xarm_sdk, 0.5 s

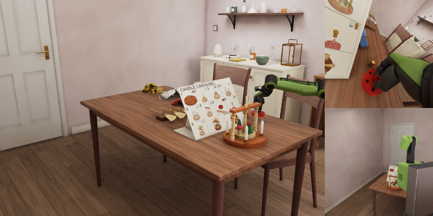R 507 -528 81, 0 0 -100, 19 -98 0, 14, tips 15 31 124, 24 60 126, 6 59 125, -10 43 56. Base. Camera 947 1341 672, 8 -95 -30, -100 -7 -2
arm.set_servo_cartesian([507.4, -527.7, 80.9, 179.9, 0.0, 11.2])
arm.set_gripper_position(124)
arm.move_thumb(15.1, 30.6, 124.1)
arm.move_index(23.8, 60.3, 125.5)
arm.move_middle(5.6, 59.0, 125.1)
arm.move_ring(-9.9, 42.6, 55.7)
base.move(0.0, 0.0, 0.0)

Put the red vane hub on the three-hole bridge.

arm.set_servo_cartesian([559.5, -452.4, 152.9, 179.8, 0.0, 29.8])
arm.set_gripper_position(5)
arm.move_thumb(16.0, 40.9, 121.2)
arm.move_index(22.8, 53.4, 123.6)
arm.move_middle(5.5, 55.8, 123.9)
arm.move_ring(-9.9, 42.3, 55.8)
